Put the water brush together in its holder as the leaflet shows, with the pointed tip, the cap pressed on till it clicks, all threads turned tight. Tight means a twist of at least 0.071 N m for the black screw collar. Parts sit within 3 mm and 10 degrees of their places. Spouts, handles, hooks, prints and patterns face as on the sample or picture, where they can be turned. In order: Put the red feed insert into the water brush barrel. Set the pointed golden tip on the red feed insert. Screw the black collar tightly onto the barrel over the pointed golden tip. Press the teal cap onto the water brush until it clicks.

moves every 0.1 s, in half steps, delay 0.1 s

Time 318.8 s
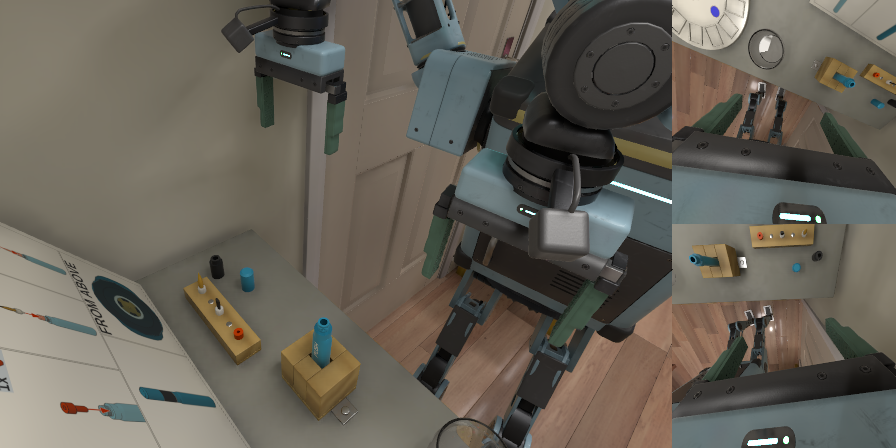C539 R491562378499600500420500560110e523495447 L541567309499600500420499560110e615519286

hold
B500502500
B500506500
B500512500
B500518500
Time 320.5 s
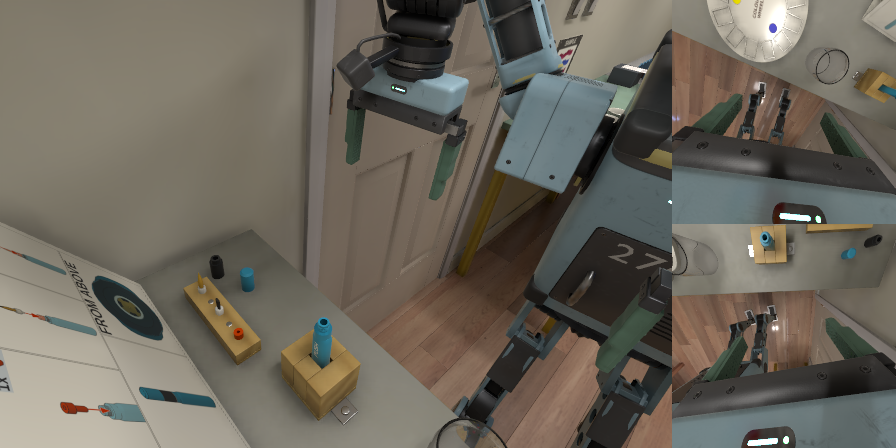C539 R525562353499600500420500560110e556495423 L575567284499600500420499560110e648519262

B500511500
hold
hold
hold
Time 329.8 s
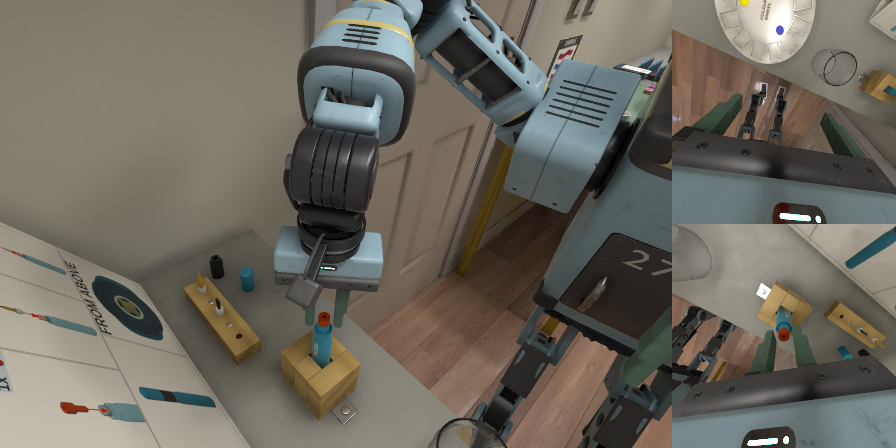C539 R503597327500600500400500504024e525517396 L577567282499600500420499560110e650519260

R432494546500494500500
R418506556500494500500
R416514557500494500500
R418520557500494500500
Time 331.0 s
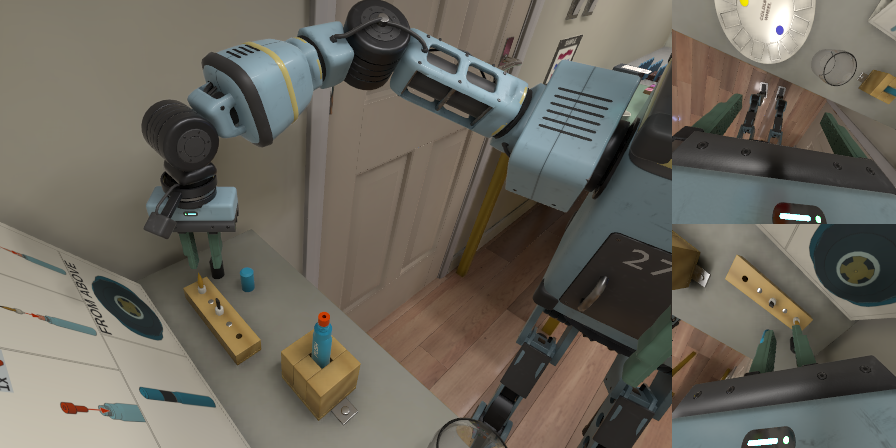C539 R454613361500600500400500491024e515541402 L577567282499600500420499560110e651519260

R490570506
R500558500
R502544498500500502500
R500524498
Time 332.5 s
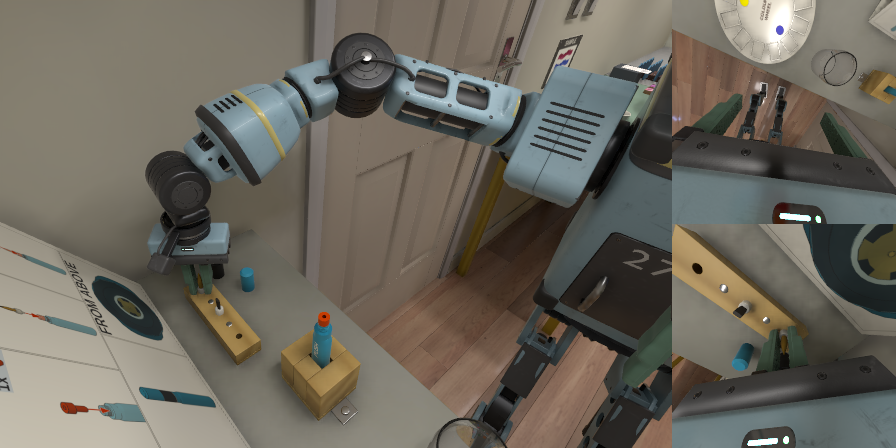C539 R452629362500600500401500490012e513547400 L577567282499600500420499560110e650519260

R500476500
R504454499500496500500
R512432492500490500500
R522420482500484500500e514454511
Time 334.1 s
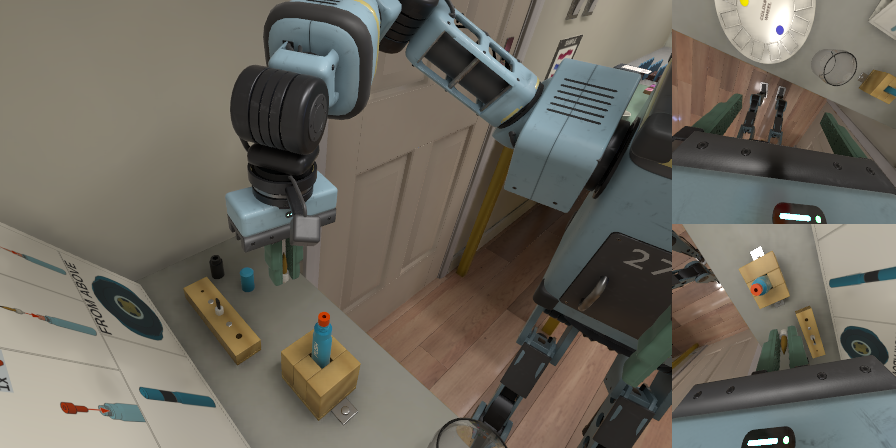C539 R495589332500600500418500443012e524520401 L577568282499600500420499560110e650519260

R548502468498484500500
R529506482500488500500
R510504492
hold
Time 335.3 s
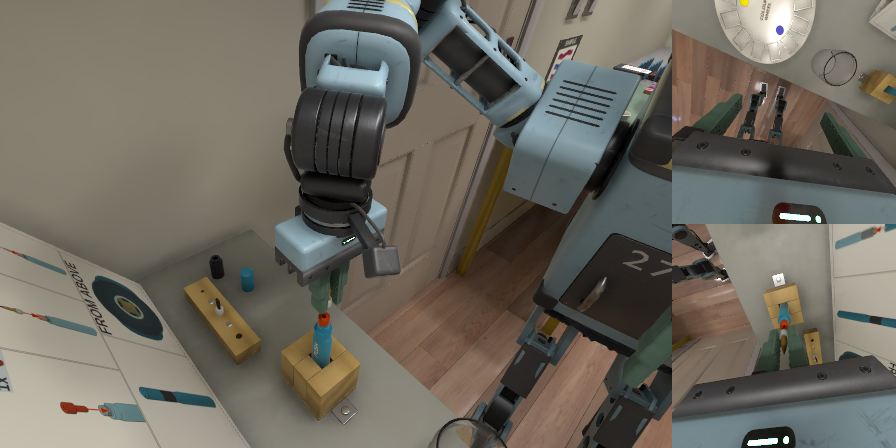C539 R504590326500600500424500435012e525519398 L576567282499600500420499560110e650519260

R498524500
R498524502
R500514500
R500514500
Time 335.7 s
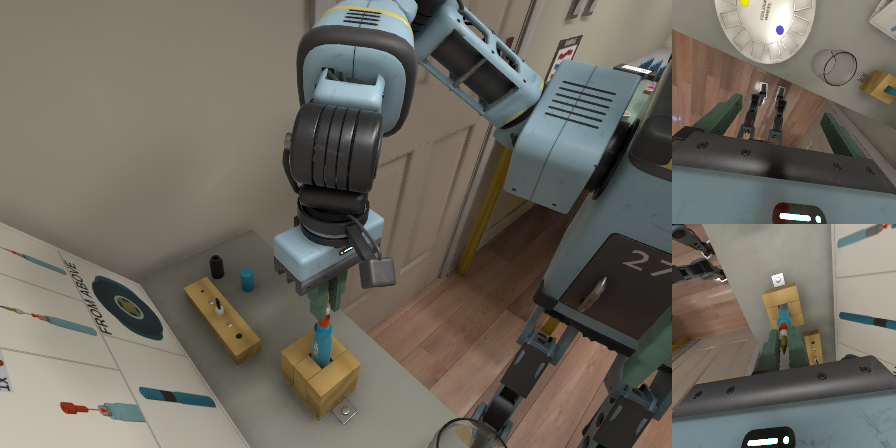C539 R503594326500600500424500435012e524520398 L576567282499600500420499560110e650519260

R500516500
R500516500
R500514500
R500506502
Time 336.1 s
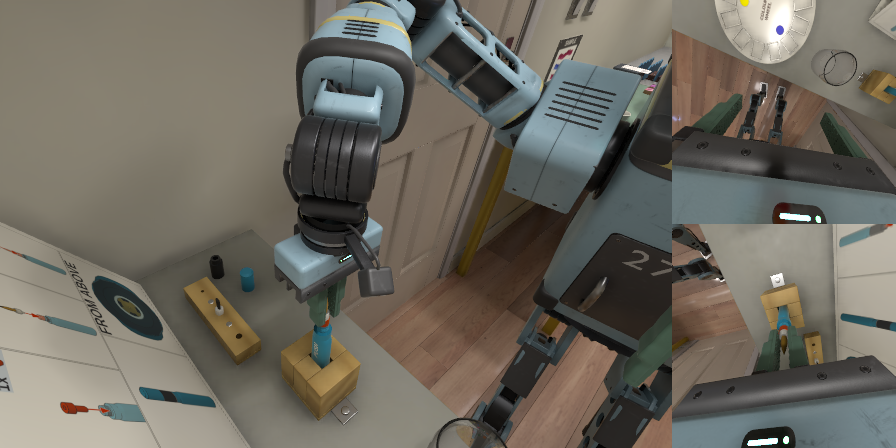C539 R504596326499600500424499435012e523521397 L577567282499600500420499560110e650519260

R500504502
hold
R500502500
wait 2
R500502500500500498526
hold
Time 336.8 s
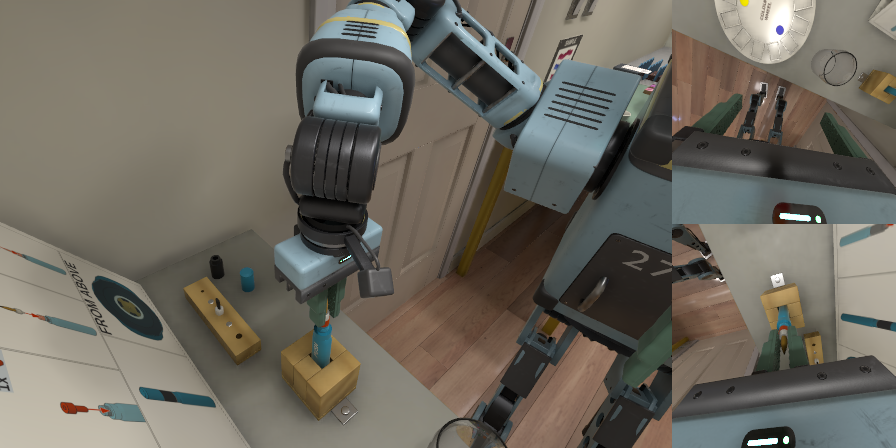C539 R504596326500600500424500435015e523521397 L577567282499600500420499560110e650519260

hold
R500500500
hold
hold
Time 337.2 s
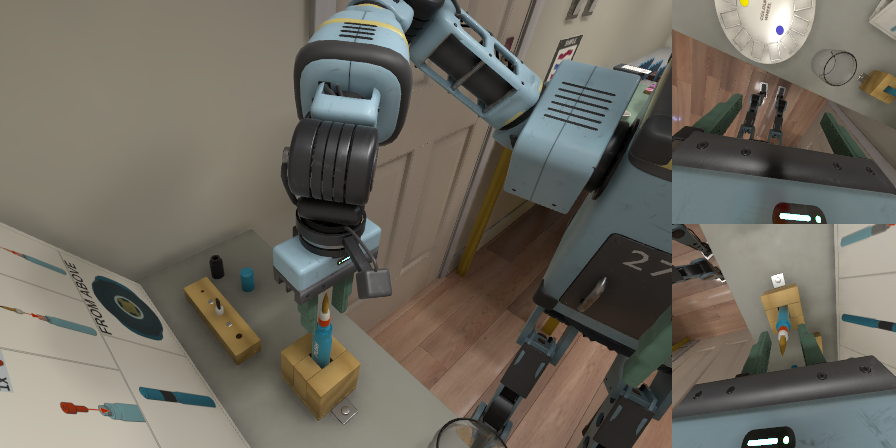C539 R504596326500600500424500435038e523521397 L577567282499600500420499560110e650519260

R500492500
R500478500
R498458502498492502500
R495438503498482502500
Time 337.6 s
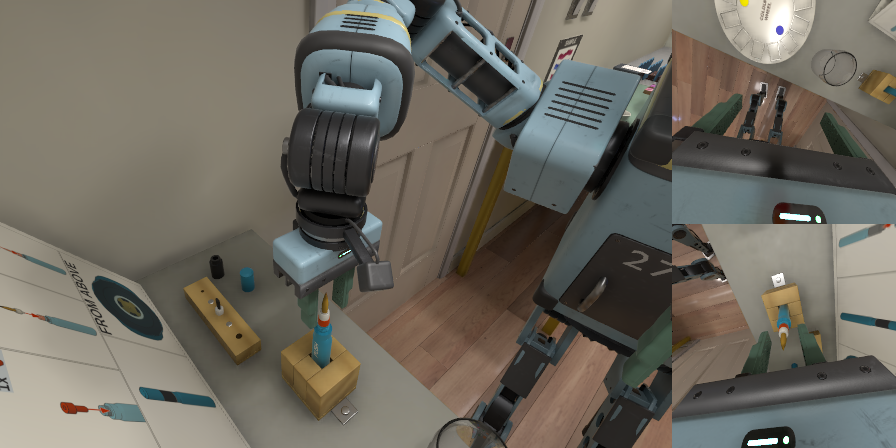C539 R503592326500600500426500433038e524520398 L576567282499600500420499560110e650519260

R481444520500474500500
R457474544502470498500
R441502561500468500500
R436516568500468500500
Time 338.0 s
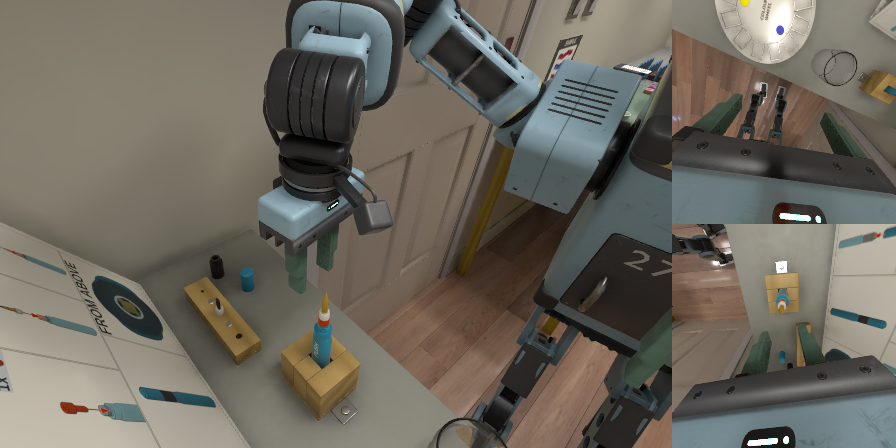C539 R496585335500600500442500418038e523523406 L577567282499600500420499560110e650519260

R436524568500466500500
R439528564500464500500
R441532563500464502500
R441534563500464502500
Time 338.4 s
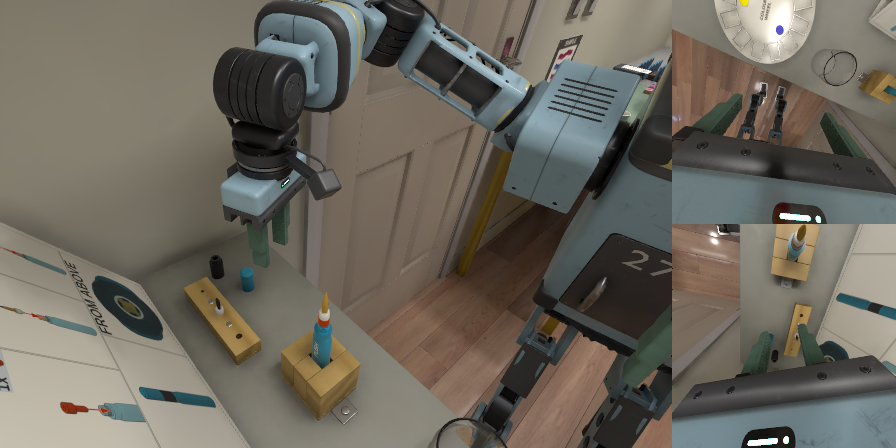C539 R482591349500600499466500406038e521533416 L577567282499600500420499560110e650519260

R441538561502462500500
R444542559502462500500
R446546558500464500500
R446548558500464502500
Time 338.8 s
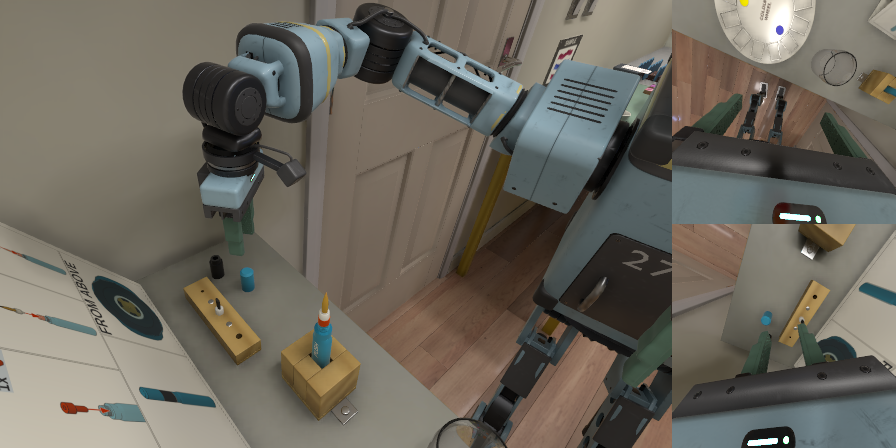C539 R469600363501600500493500400038e520541420 L577567282499600500420499560110e650519260

R447552556500464502500
R449558552500466500500
R457562548500468500500
R462564541500470502500
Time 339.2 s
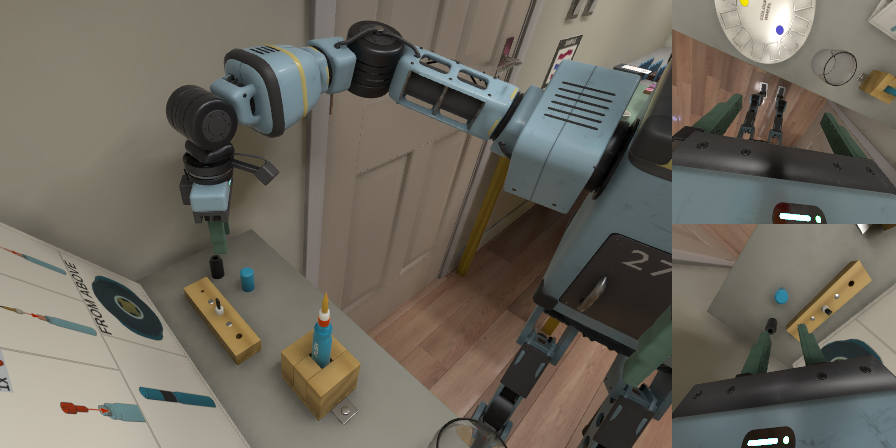C539 R458612374501600500519500402038e519547421 L576567282499600500420499560110e650519260

R471556530500476502500
R482542518500484500500
R492526508500490500500
hold
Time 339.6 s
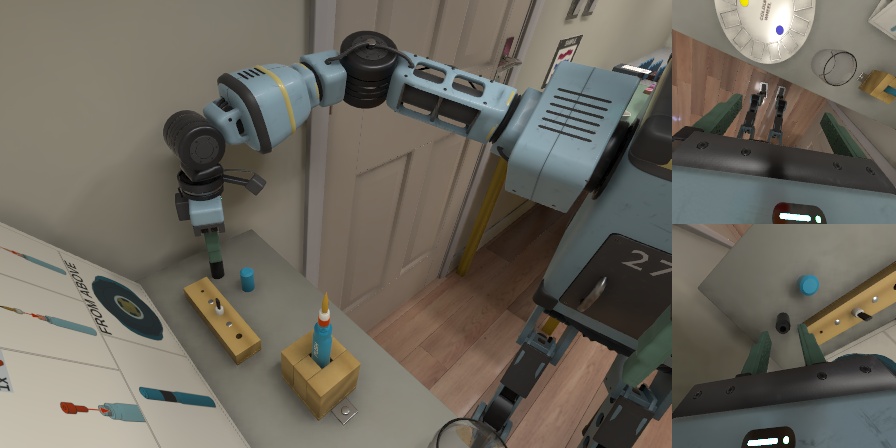C539 R454622379501600500533500406038e517550419 L576567282499600500420499560110e650519260

R500502500
hold
hold
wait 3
R500518498
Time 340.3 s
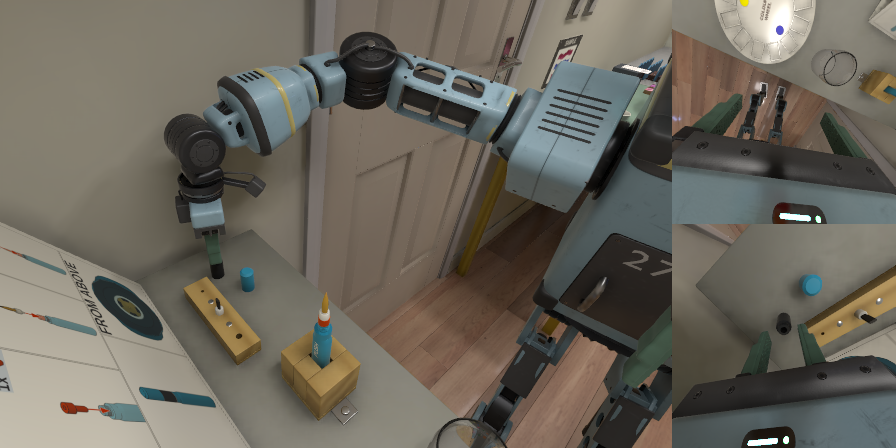C539 R454623379500600500533500406038e517550419 L577567282499600500420499560110e650519260

R500536498
R500542500
R500538500
R500524500
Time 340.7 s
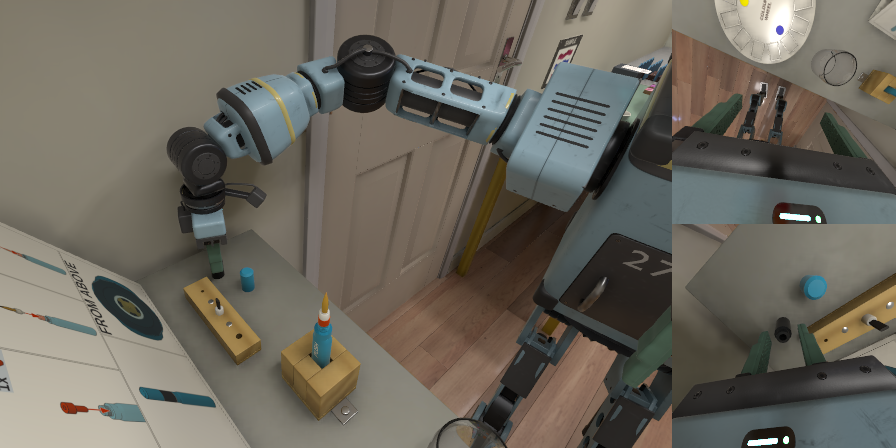C539 R454630379501600500533500406038e516552417 L576567282499600500420499560110e650519260

hold
hold
hold
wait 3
R500500500500500500484
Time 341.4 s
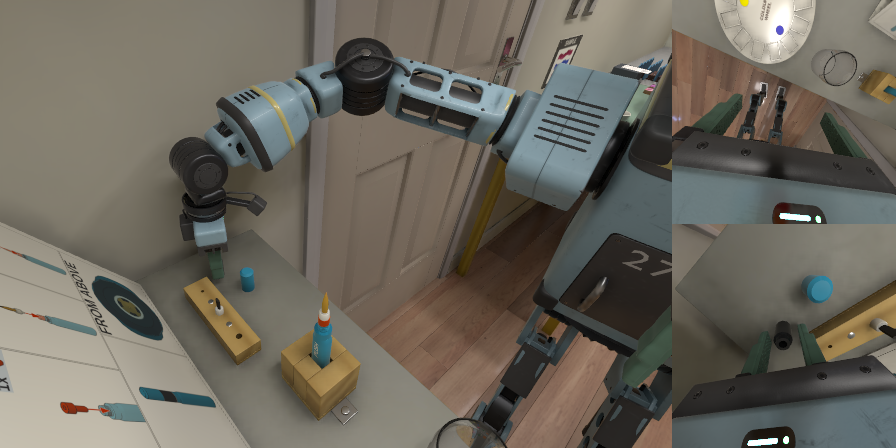C539 R454632379500600500533500406038e516552417 L576567282499600500420499560110e650519260

hold
hold
hold
R500490500
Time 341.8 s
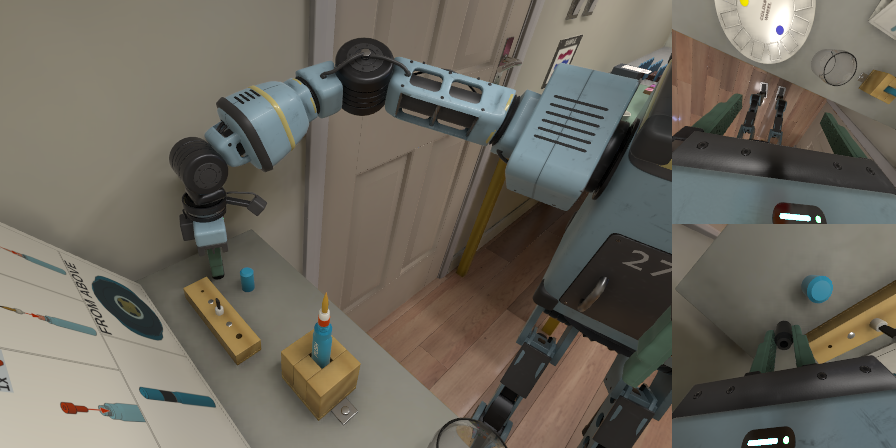C539 R454632379500600500533500406023e516552417 L577567282499600500420499560110e650519260

R500472500
R502448498500496500500
R506424493500486500500
R514410485500480500500
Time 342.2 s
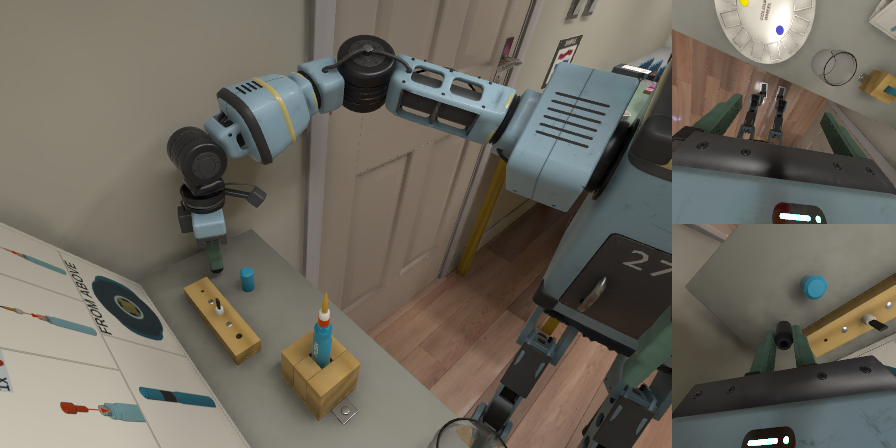C539 R454623379500600500535500407023e518550420 L576567282499600500420499560110e650519260

R524404475502476500500
R533406464502474500500
R541414454500474500500
R549422447500472498500
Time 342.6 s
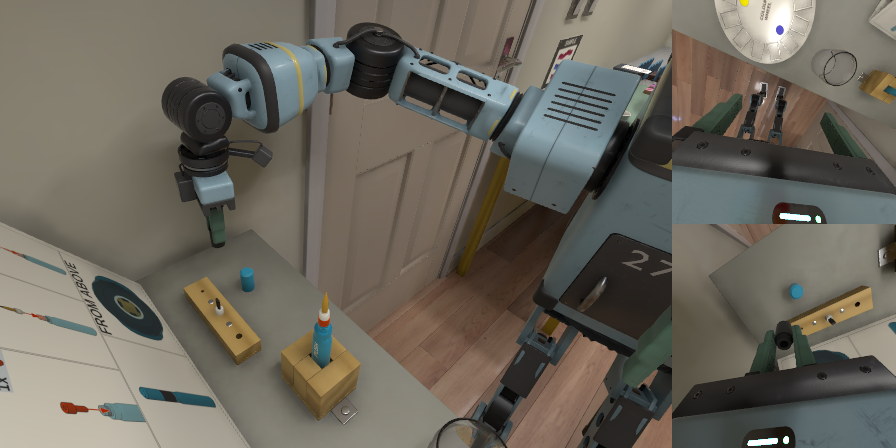C539 R462600371499600500554500416023e520544422 L577567282499600500420499560110e650519260

R553428444500472498500
R559436439500470500500
R561444436500470500500
R564450432500470498500
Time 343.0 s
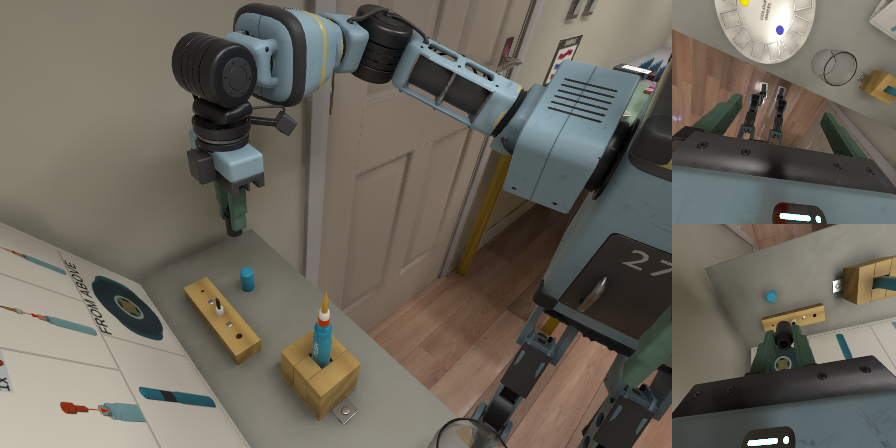C539 R473587359499600500570501429023e521537419 L576567282499600500420499560110e650519260

R567456427498470498500
R570466425498472498500
R572474426500472498500
R572484426500474500500
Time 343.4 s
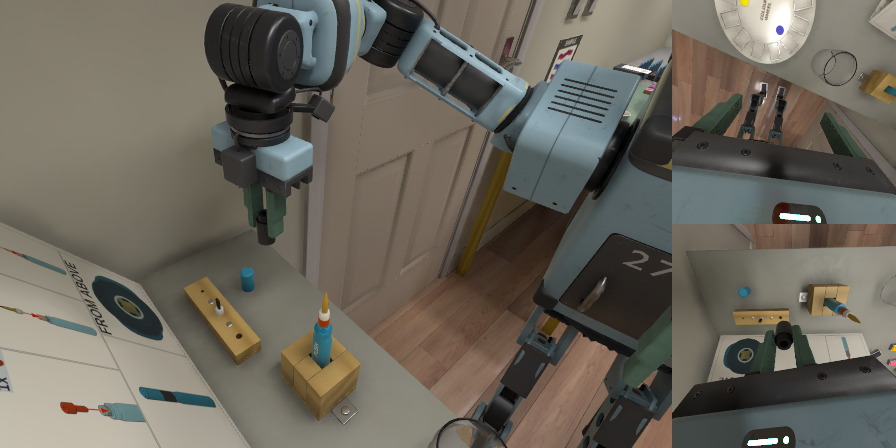C539 R488578343500600500584500446023e522528410 L577567282499600500420499560110e650519260

R569492427498476500500
R559498437498476498500
R543504454498478498500
R526506473498486500500
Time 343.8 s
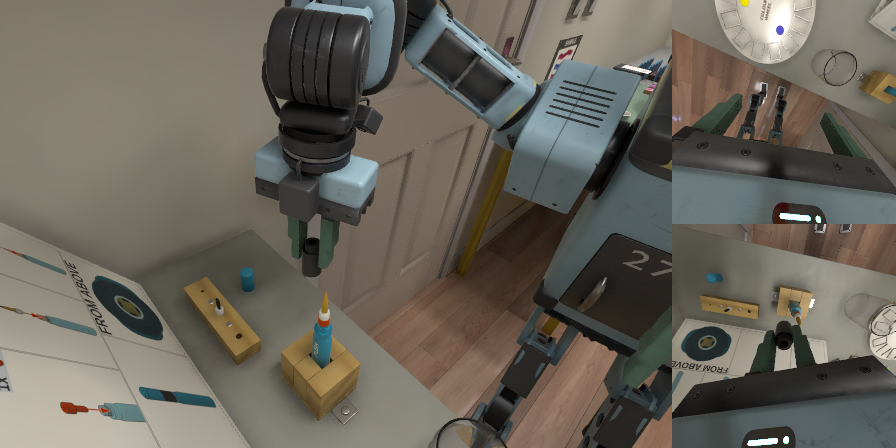C539 R502577329500600501593500463023e522523402 L577567282499600500420499560110e650519260

R510502490
hold
hold
hold
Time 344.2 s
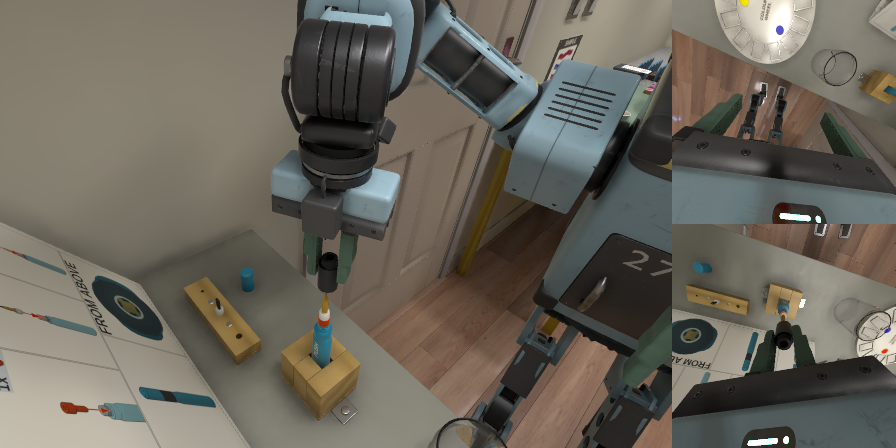C539 R504577326500600500594500467023e523523401 L577567282499600500420499560110e650519260

hold
hold
R498500502
hold
hold
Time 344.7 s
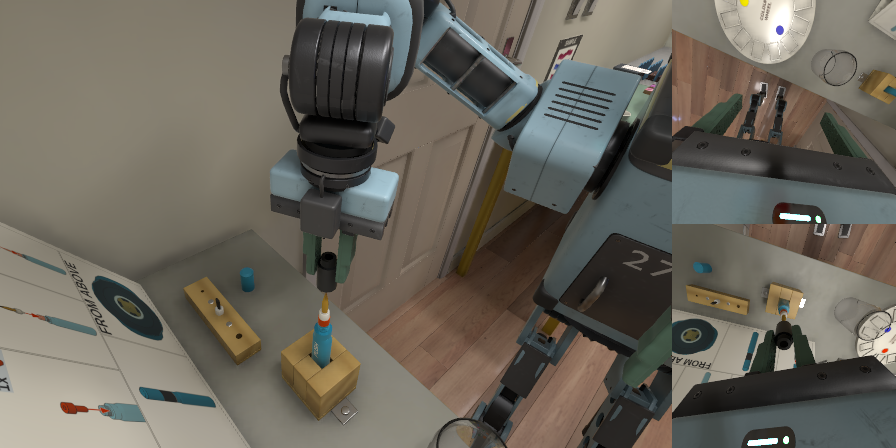C539 R504577326500600500594500467023e522523401 L577567282499600500420499560110e650519260

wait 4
R500524498
R500546498
R500552500
R500544500
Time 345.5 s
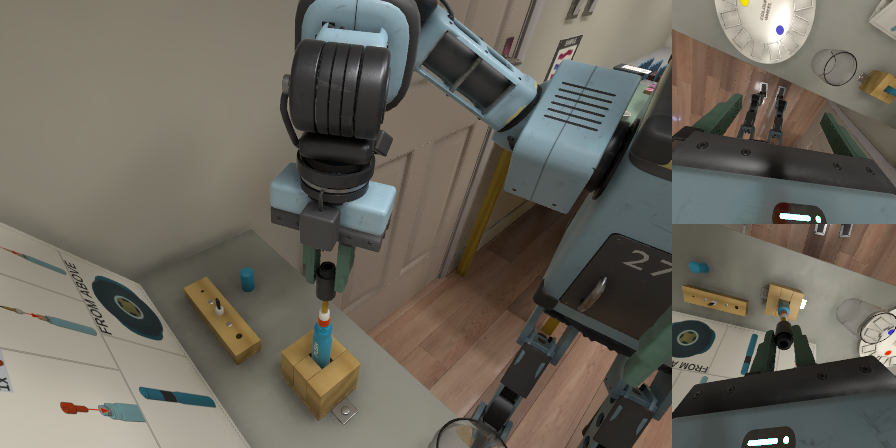C539 R504584326500600500594500467023e521525401 L577567282499600500420499560110e650519260

R500536500
R502528500e498502498
R502522500
R500516500
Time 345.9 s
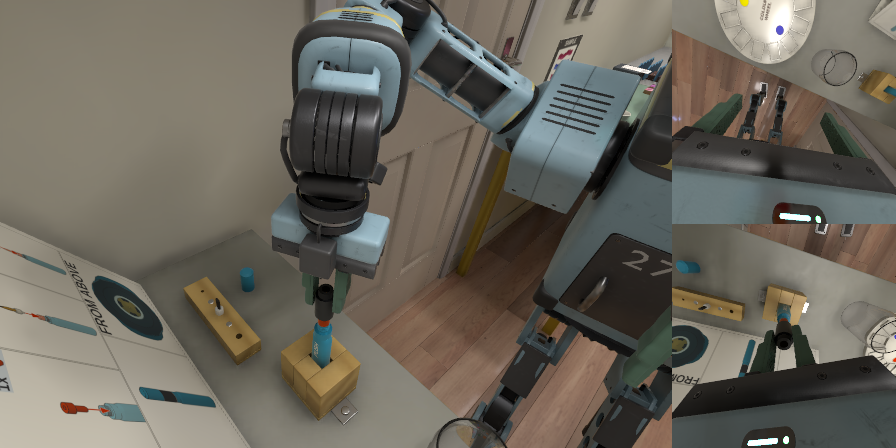C539 R504591326500600500594500467023e520527401 L577567282499600500420499560110e650519260

R500518500
R500520500
R500526502
R498516500500506500500
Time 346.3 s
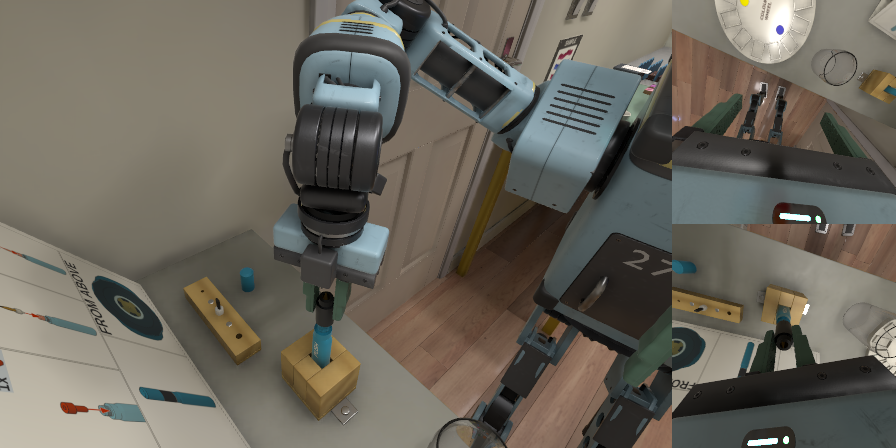C539 R504595326500600500594500467023e520528400 L577567282499600500420499560110e650519260

R500508500500536500500
R502508500500570500500
R502508500502594498500
R500508500502606498500
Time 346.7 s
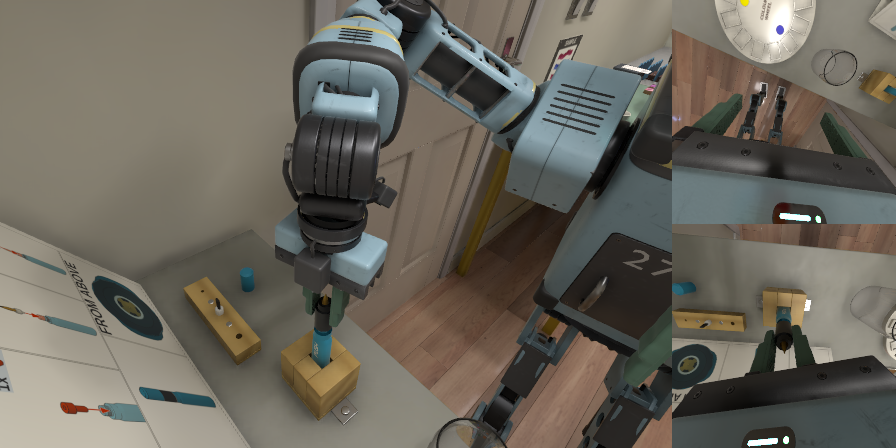C539 R504596326499600500576500436023e521526399 L577567283499600500420499560110e650519260

R498508500500610500500
R500508502500610500500
R500508500500610498500e513474487
R500508500502610498500
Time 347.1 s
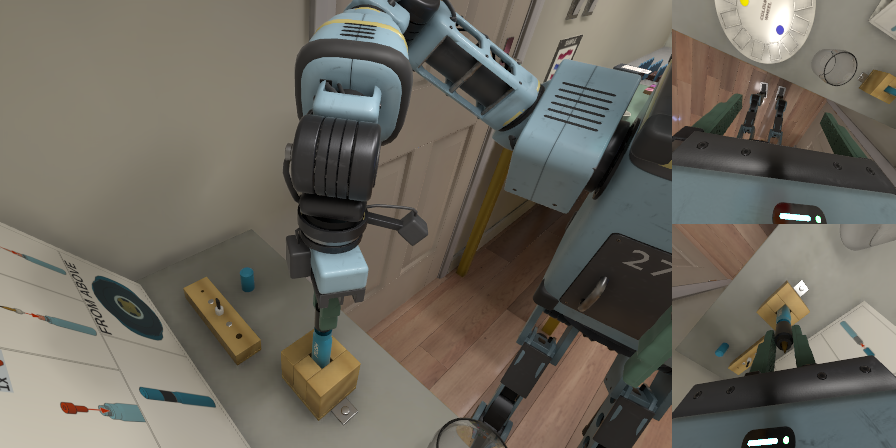C539 R504596326500600500505500400023e523521398 L577567283499600500420499560110e650519260

R498508500502612500500
R500508500502612500500
R500508502500610500500e518472482
R500508502500610500500e521470480
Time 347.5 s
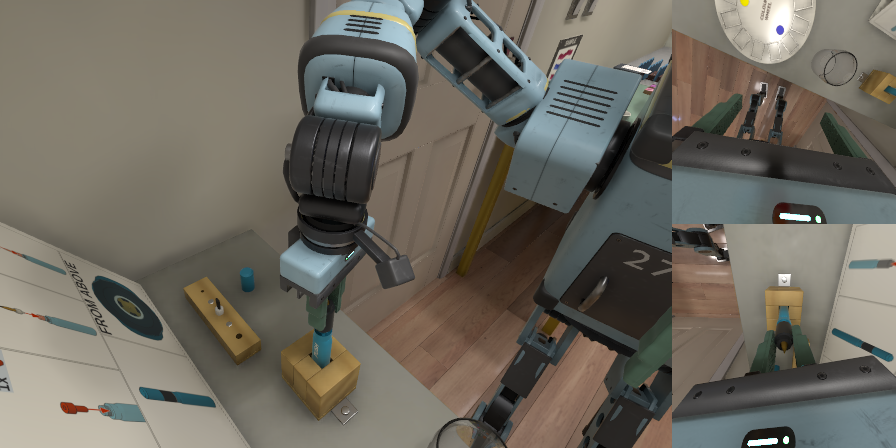C539 R504596326500600500429500430023e527515394 L577567282499600500420499560110e650519260

R500506500502608498500e520472476
R498506500502602498500
R498506500502600500500e508490490
R500506502502600500500e498502500
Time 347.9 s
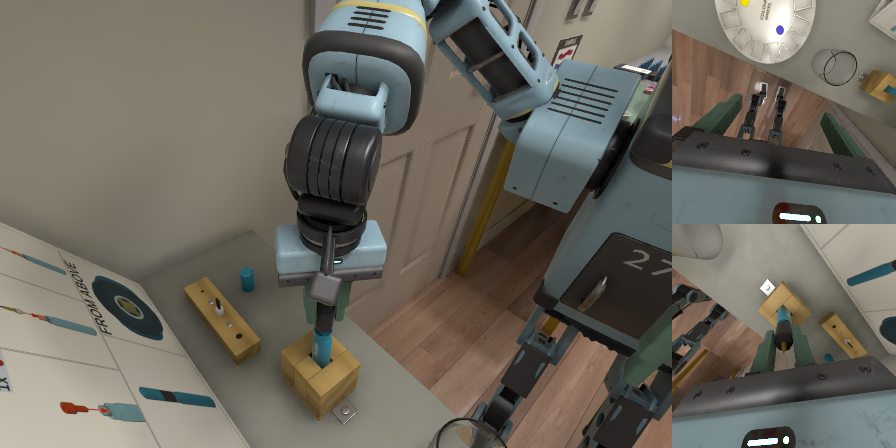C539 R504596326500600500400500501023e530510390 L577567282499600500420499560110e650519260

R500506502500602500500e498502502
R500506502500602500500e500500498
R500506500502600500500e498502498
R500506500502600500500e496504499
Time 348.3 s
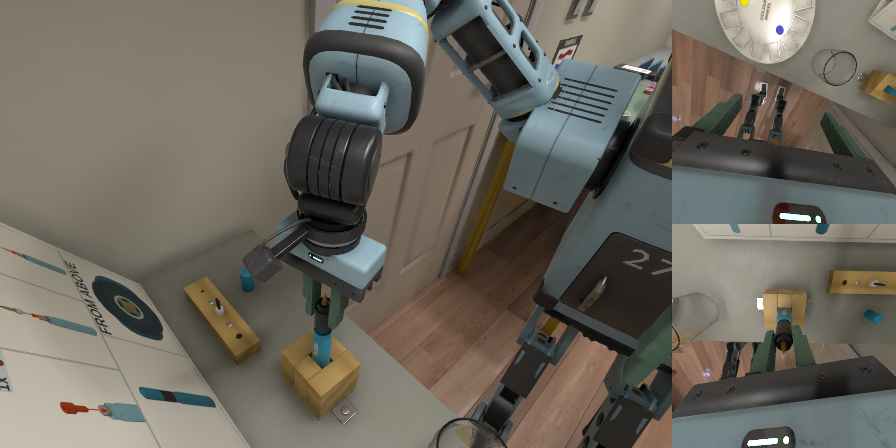C539 R504596326500600500428500570023e530510390 L577567283499600500420499560110e650519260

R498506502500600500500e500500498
R500506502500600500500e498502500
R500506500500602500500e496504501
R500506500500600500500e500500498
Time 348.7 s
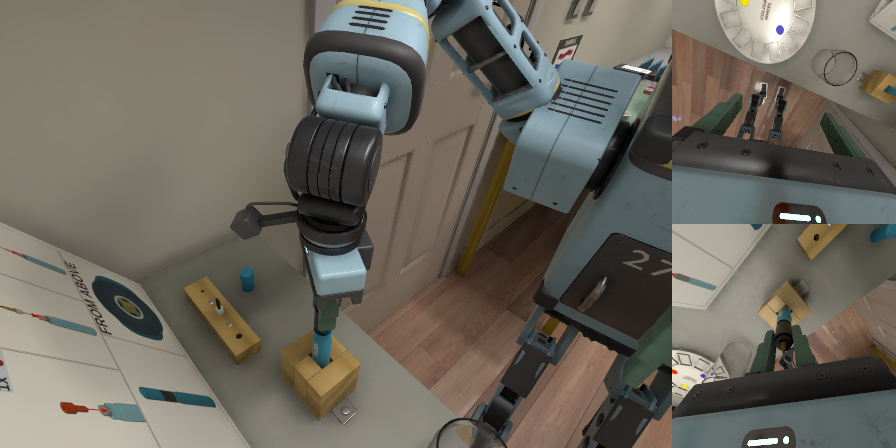C539 R504596326499600500496500600023e530510391 L577567282499600500420499560110e651519260

R500506502500600498500e500502498
R500506502500600498500e498504502
R500506500500600500500e498500500
R500506500502602500500e498500498
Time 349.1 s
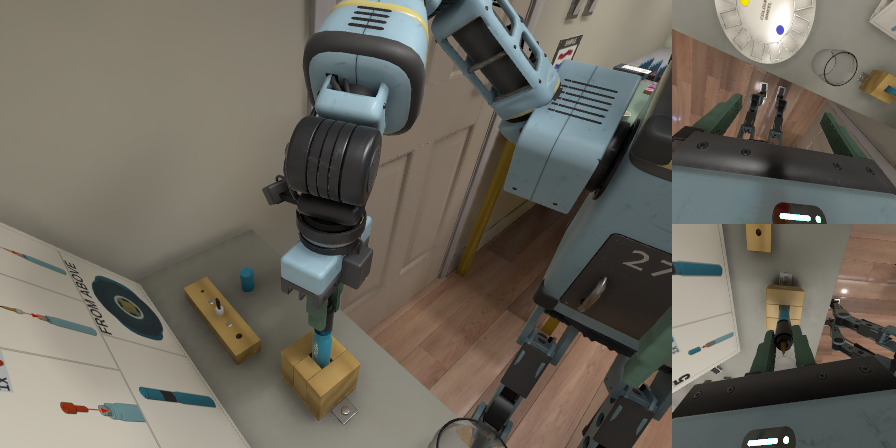C539 R503596326500600500565500576023e530510391 L577567282499600500420499560110e651519260

R500506500502600500500
R500506500500598500500e508490490
R500506502500594500500e495506503
R500506502500574500500e487516511
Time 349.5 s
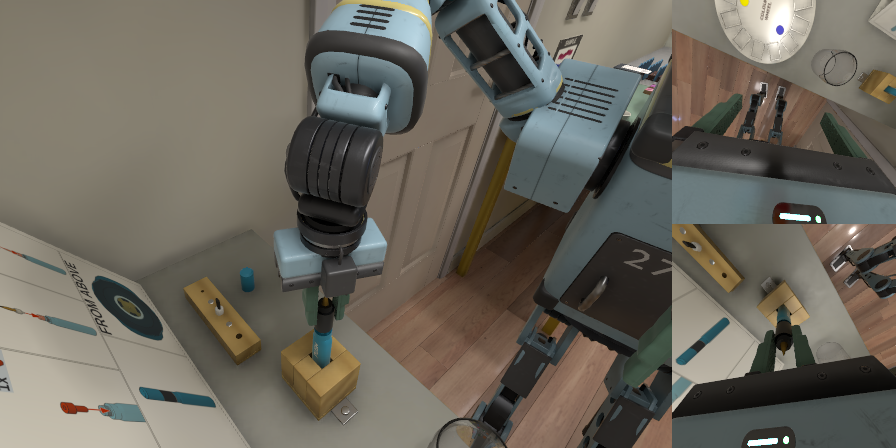C539 R504596326500600500599500511023e531509390 L577567282499600500420499560110e650519260

R500506500500538500500
R500506500
hold
hold
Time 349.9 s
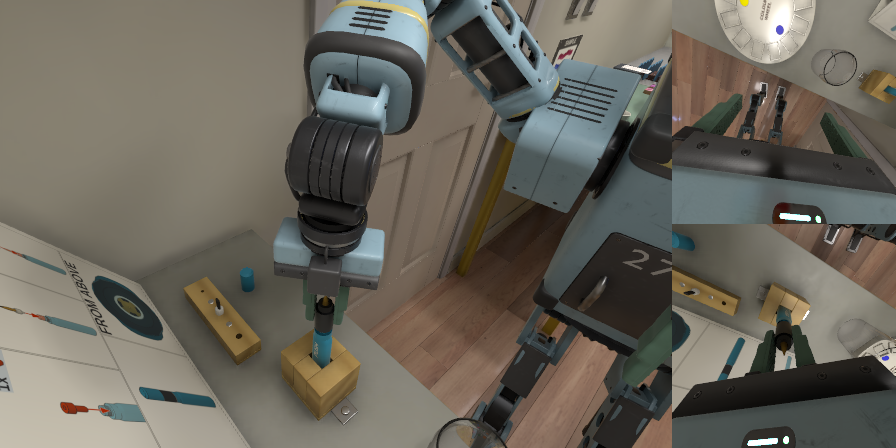C539 R504596326499600500599500486023e530510391 L577567283499600500420499560110e650519260

R498506500500500498511
hold
hold
hold
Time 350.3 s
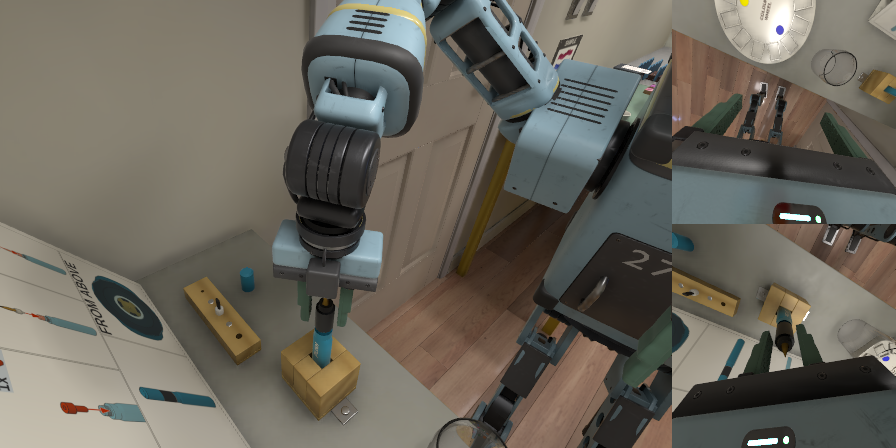C539 R503597326500600500599500486034e530511390 L576567282499600500420499560110e650519260

R502498500500482500500
R500500500500448500500
R500500500500418500500
R500500500500402500500
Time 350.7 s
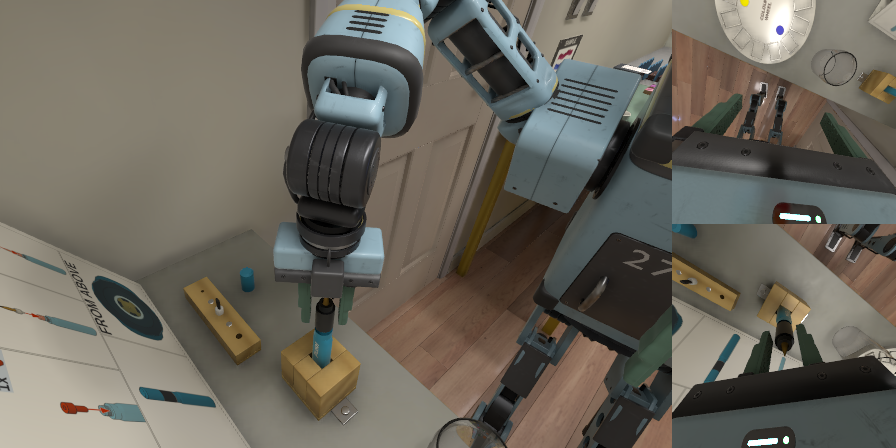C539 R504597326500600500599500513034e528513393 L577567282499600500420499560110e651519260

R500500500498394500500
R500500500498392500500
R500500502500390500500
R500500500500390500500
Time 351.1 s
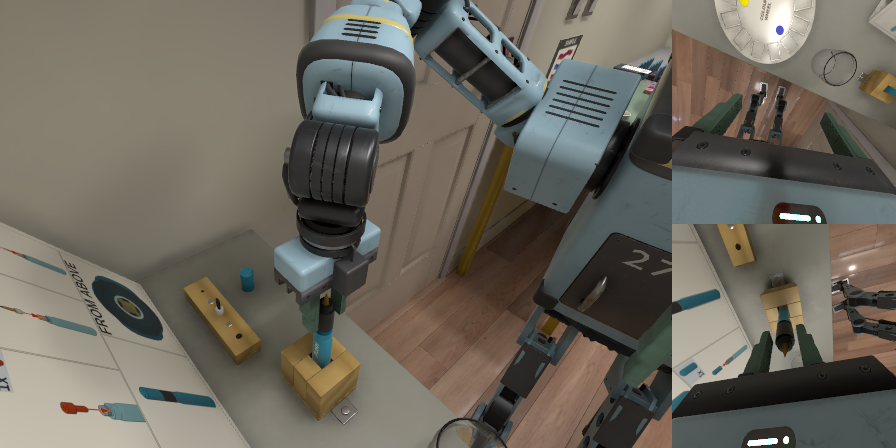C539 R504597326500600500559500580034e524520397 L577567282499600500420499560110e651519260

R500500500500392500500
R500500500498390500500
R500500500498390498500
R500500500500392500500
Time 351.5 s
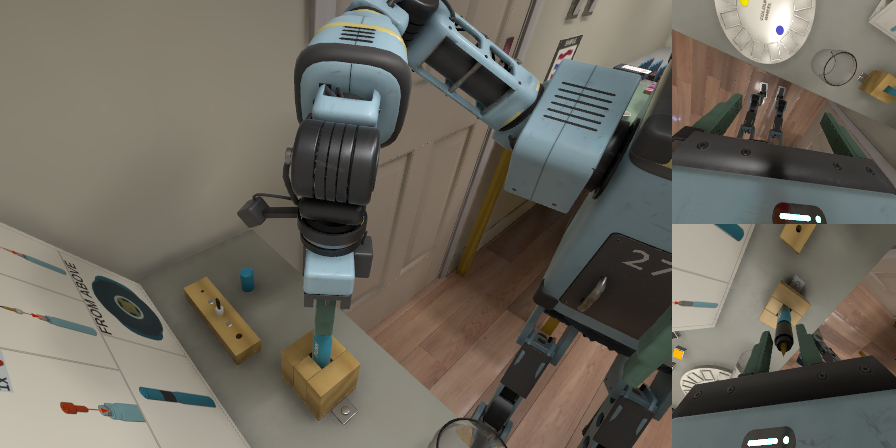C539 R504597326500600500480500598034e521525399 L577567282499600500420499560110e650519260

R500500500500392500500
R500500500500390500500
R500500500498390500500
R500500500500392500500
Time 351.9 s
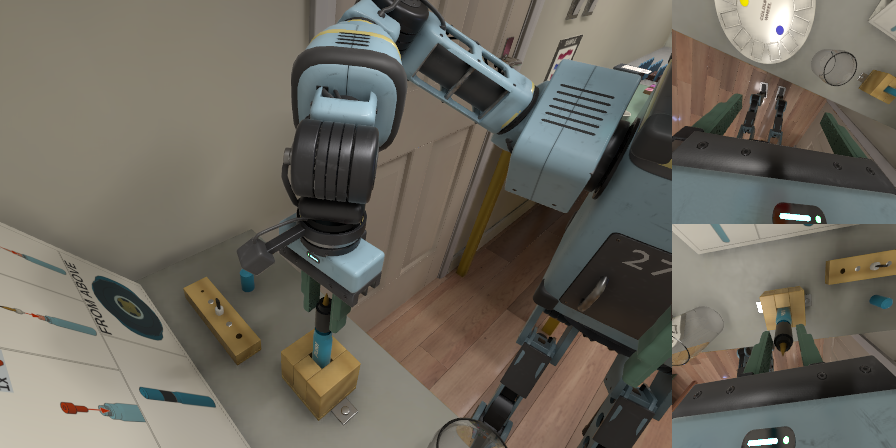C539 R504597326500600500414500551034e519529401 L577567282499600500420499560110e650519260

R500500500500392500500
R500500500500390500500
R500500500498390500500
R500500500498390500500
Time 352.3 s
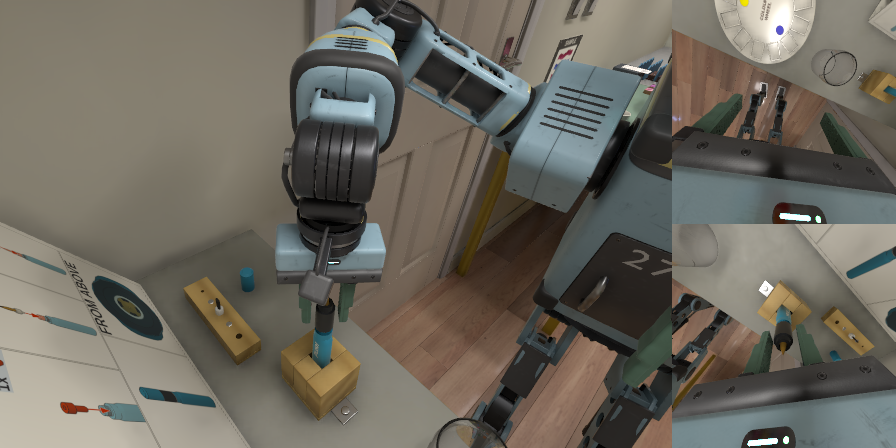C539 R504597326500600500404500471034e518532401 L577567282499600500420499560110e650519260

R500500500500392500500
R500500500500392500500
R500500500500390500500
R500498500498390500500e495514503
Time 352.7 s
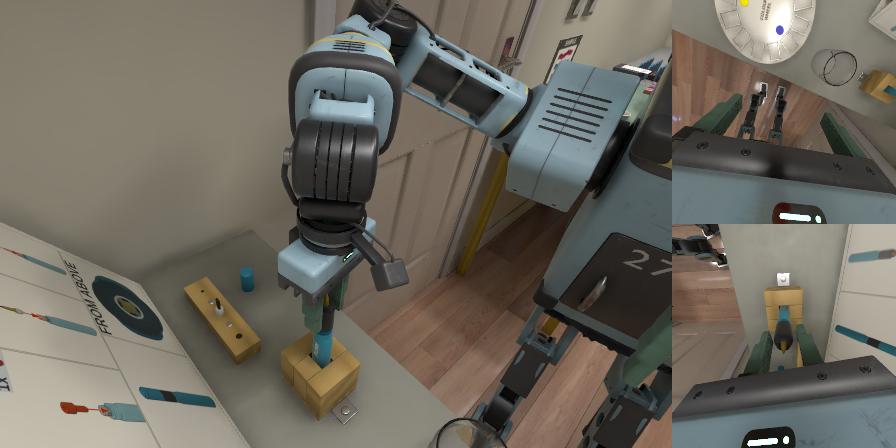C539 R504597326500600500457500410034e517534402 L577567282499600500420499560110e650519260

R500500500498392500500
R500500500500392500500
R500498500500390500500
R500500500498390500500
